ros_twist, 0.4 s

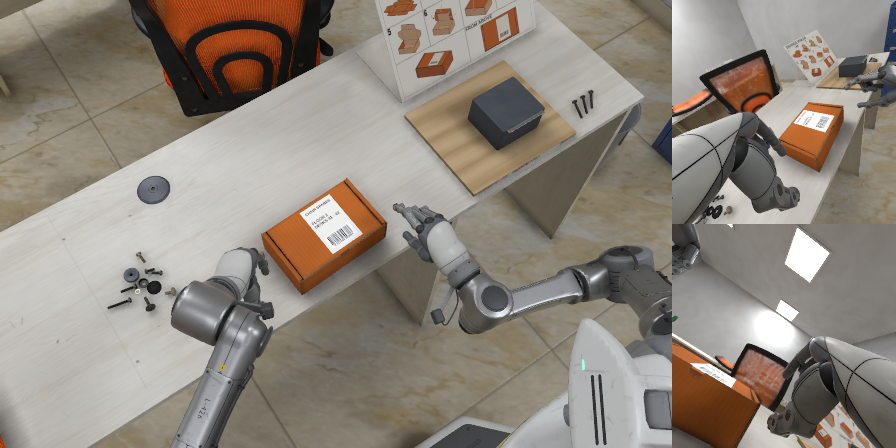R 573 -76 103, 86 7 -51, 51 0 86, 36, tips 13 15 134, 17 87 135, 7 47 80, -10 43 71. L 572 233 171, -9 -24 -97, -86 50 -4, 31, tips 13 -18 134, 17 -84 135, 7 -47 80, -11 -44 71. Base. Camera 95 367 1302, 40 -24 -88, -53 -85 -1

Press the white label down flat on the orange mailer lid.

right_twist: {linear: {x: 0.000, y: 0.001, z: 0.000}, angular: {x: 0.00, y: 0.00, z: 0.00}}
right_gripper: {position: 0.037}
right_thumb: {thumb_x: 0.000, thumb_y: 0.000, thumb_z: 0.000}
right_index: {index_x: 0.000, index_y: 0.000, index_z: 0.000}
right_middle: {middle_x: 0.000, middle_y: 0.000, middle_z: 0.000}
right_ring: {ring_x: 0.000, ring_y: 0.000, ring_z: 0.000}
left_twist: {linear: {x: -0.016, y: 0.062, z: 0.013}, angular: {x: 0.01, y: 0.07, z: 0.21}}
left_gripper: {position: 0.031}
left_thumb: {thumb_x: 0.000, thumb_y: 0.000, thumb_z: 0.000}
left_index: {index_x: 0.000, index_y: 0.000, index_z: 0.000}
left_middle: {middle_x: 0.000, middle_y: 0.000, middle_z: 0.000}
left_ring: {ring_x: 0.000, ring_y: 0.000, ring_z: 0.000}
cmd_vel: {linear: {x: 0.000, y: 0.000}, angular: {z: 0.000}}
